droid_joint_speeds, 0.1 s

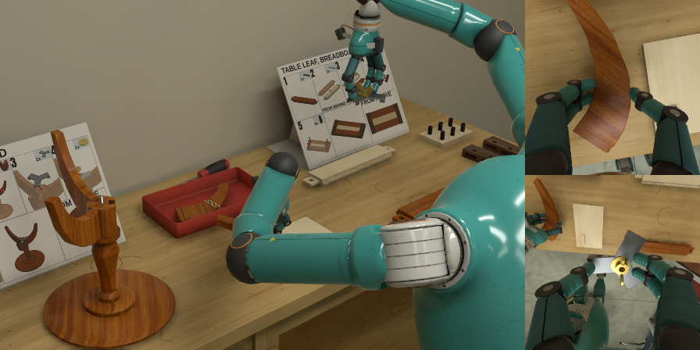R joints 127 66 -78 77 110 -108 131, 533 -240 376, 1 1 -100, 2 -100 -1, 53, tips 0 -34 145, 12 37 147, -12 36 147. L joints 82 32 -54 86 -128 84 -46, 596 21 67, 35 -12 -93, -34 -94 -1, 46, tips 0 31 145, 12 -31 146, -12 -34 146. Torso joints 436. Base. Camera -573 1286 1122, 60 -65 -46, -73 -68 1

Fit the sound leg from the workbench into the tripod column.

[0.00, 0.00, 0.00, 0.00, 0.00, 0.00, 0.00, 0.70, 0.000, 0.000, 0.000, 0.000, 0.000, 0.000, 0.000, 0.000, 0.000, -0.07, 0.14, -0.16, 0.99, -0.44, -0.06, 0.19, 0.75, 0.000, 0.000, 0.000, 0.000, 0.000, 0.000, 0.000, 0.000, 0.000, 0.000, 0.000, 0.000, 0.00]
